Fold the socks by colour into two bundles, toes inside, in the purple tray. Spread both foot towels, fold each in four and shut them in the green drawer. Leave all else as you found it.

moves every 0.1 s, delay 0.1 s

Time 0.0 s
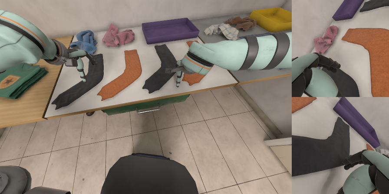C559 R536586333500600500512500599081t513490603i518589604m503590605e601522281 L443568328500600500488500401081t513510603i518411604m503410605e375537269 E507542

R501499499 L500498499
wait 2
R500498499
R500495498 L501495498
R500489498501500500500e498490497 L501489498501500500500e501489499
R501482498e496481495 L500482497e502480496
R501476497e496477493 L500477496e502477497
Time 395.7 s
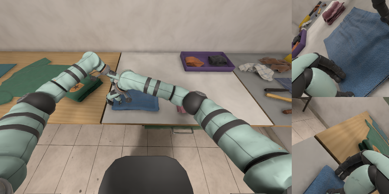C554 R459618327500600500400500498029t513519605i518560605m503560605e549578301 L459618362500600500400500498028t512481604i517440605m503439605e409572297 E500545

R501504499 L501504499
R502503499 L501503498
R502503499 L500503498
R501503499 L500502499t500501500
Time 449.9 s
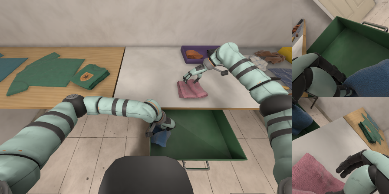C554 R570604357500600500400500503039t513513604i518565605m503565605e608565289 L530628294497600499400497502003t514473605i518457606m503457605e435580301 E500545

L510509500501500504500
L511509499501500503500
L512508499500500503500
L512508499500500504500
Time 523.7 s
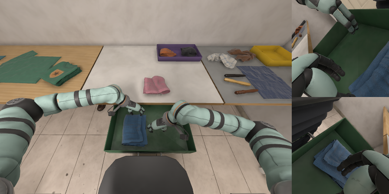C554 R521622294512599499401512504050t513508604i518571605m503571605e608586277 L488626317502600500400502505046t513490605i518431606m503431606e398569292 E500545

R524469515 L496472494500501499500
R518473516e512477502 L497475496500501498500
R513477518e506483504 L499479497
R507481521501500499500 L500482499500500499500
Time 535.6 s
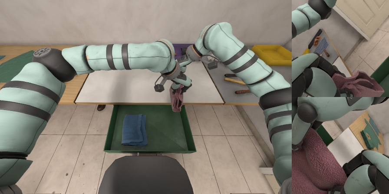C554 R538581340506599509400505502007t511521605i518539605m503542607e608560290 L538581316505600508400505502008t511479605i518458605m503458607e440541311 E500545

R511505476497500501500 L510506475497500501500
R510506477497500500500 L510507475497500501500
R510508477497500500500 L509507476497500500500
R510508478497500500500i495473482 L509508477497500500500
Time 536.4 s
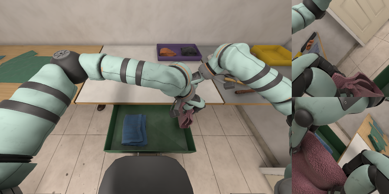C554 R547588321504600502400504502007t511522605i518540605m503542607e621563276 L547588297504600501400504501008t511479605i518458605m503458607e450543310 E500545

R504503489 L504504487
L501501494499500500500
R500499499
hold
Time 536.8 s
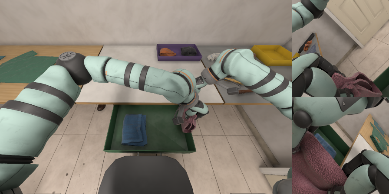C554 R548590318504600501400504502007t511522605i518540605m503542607e622563273 L548589294504600501400504502008t511479605i518458605m503458607e452543310 E500545

R499498500
hold
hold
hold
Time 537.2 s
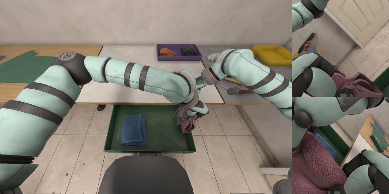C554 R548590318504600501400504502007t511522605i518540605m503542607e622563273 L548589294504600501400504502008t511479605i518458605m503458607e452543310 E500545

hold
hold
hold
hold
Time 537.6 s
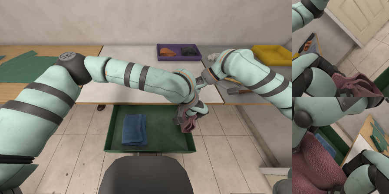C554 R548590318504600501400504502007t511522605i518540605m503542607e622563273 L548589294504600501400504502008t511479605i518458605m503458607e452543310 E500545

hold
hold
hold
hold
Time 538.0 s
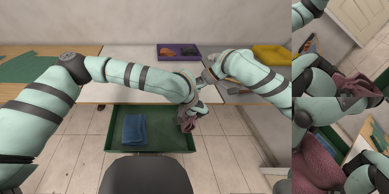C554 R548590318504600501400504502007t511522605i518540605m503542607e622563273 L548589294504600501400504502008t511479605i518458605m503458607e452543310 E500545

hold
R500506500 L499507498
R501514500 L500515498
R502520500499500500500 L501521499499500501500
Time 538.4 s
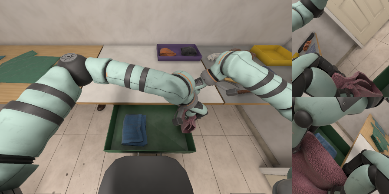C554 R549593318504600501400504502007t511522605i518540605m503542607e622565272 L548593294504600500400504502008t511479605i518458605m503458607e452546310 E500545

R502522501 L501524499
R502523501 L501524498
R502524500500499500500 L501524498
R502522500 L501523498
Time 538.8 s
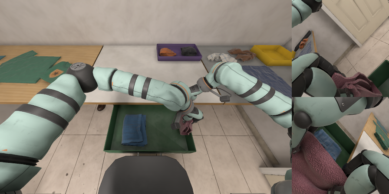C554 R550604318504600500400504501007t511522605i518540605m503542607e622571270 L549604294503600500400503502008t511479605i518458605m503458607e453553309 E500545

R501519500500500500500 L500521498
R500516500 L499517498
R499514500 L498515498
R499512500 L498514498
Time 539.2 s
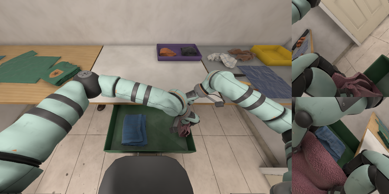C554 R550612318504600499400504501007t511522605i518540605m503542607e621575268 L550612293503600500400503502008t511479605i518458605m503458607e454559308 E500545

R498511500 L498512498
R498510501500500499500 L498511498499500499500
R498509501 L497510499
R498509500 L496510499500499499500
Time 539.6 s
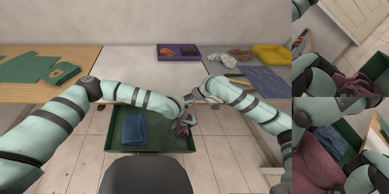C554 R550618318504600499400504501007t511522605i518540605m503542607e620578267 L549617294504600499400504502008t511479605i518458605m503458607e453563308 E500545

R497508500500500499500 L496509498
R495506500 L495507498500500499500
R493505500501500498500 L492507498
R490505500 L489507498499500498500
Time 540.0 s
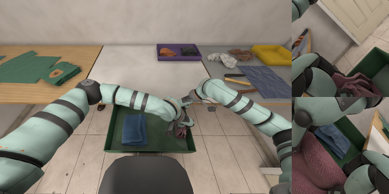C554 R548621318506600499400506501007t511522605i518540605m503542607e618581268 L547621293505600500400505502008t511479605i518458605m503458607e450566307 E500545

R487504500500500498500 L486505499499500497500
R485504501500500497500 L484505499500500498500
R484504501500500497500e487508510 L484505498500500498500
R485504500500500497500 L484506498499500497500
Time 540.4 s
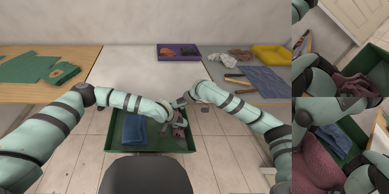C554 R542624318510600499400510501007t511521605i518540605m503542607e614583271 L542624293509600500400509502008t511479605i518458605m503458607e443570306 E500545

R485505500500500497500 L484506498
R485506500500500498500 L484507498500500498500
R486506501500500498500 L485508499500499497500
R487506501501500497500 L486508499
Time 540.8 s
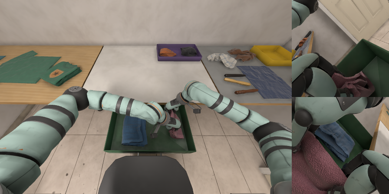C554 R536628318513599499401513501007t511521605i518540605m503542607e610586275 L536627294513599500401513501008t511478605i518458605m503458607e435574305 E500545

R486507500501500497500 L486509498500500498500
R487508500500500498500 L485509499500500498500t508452473
R487508501500500498500 L486509499499500498500
R488508501500500497500 L487510499499500498500
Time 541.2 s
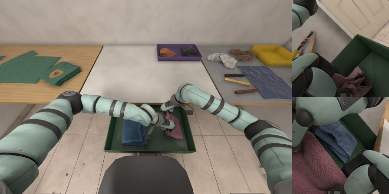C554 R531632318516599499401516501007t511521605i518539605m503542607e605589278 L530631294516599499401516501008t511478605i518458605m503457607e429577302 E500545

R488509500500500497500 L488510499500500497500i497528483
R489509500501500497500 L488510498500500497500
R490509500501500497500 L489510498500500498500
R490509501500500498500 L489511499500500498500
